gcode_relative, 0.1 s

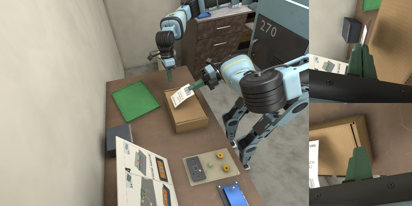R 494 -135 937, 0 26 -97, 0 -97 -26, 0. L 425 -3 967, 92 1 -40, -40 0 -92, 0. Base. Camera 643 529 1505, -5 -68 -74, -97 19 -11

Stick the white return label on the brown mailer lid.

T1 G91 G1 X0.1 Y20.1 Z1.9
T2 G91 G1 X0.0 Y-0.2 Z-6.3 A0.0 B0.0 C0.0 S0.4
